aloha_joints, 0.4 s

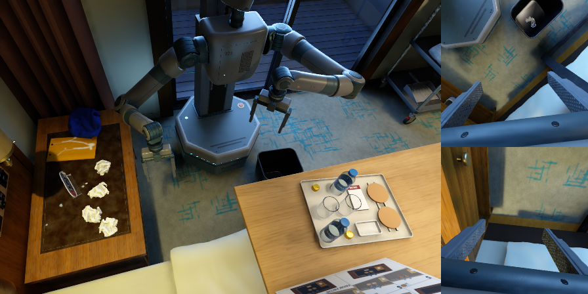R joints -11 46 18 130 47 -97 24, 438 -482 527, 37 -3 -93, 12 99 2, 112. L joints 94 20 -75 121 97 -100 58, 458 12 775, 6 -6 -100, 69 72 0, 128. Torso joints 406. Base. Camera 1103 -545 1769, -49 26 -83, 35 93 9
[1.635, 0.345, -1.305, 2.115, 1.698, -1.737, 1.021, 1.00, -0.199, 0.803, 0.309, 2.275, 0.815, -1.696, 0.425, 0.88, 0.406, 0.000, 0.000, 0.000]

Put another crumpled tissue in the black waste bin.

[1.635, 0.345, -1.306, 2.115, 1.698, -1.738, 1.021, 1.00, -0.426, 0.877, 0.683, 2.183, 0.937, -1.741, 0.515, 0.88, 0.407, 0.000, 0.000, 0.000]
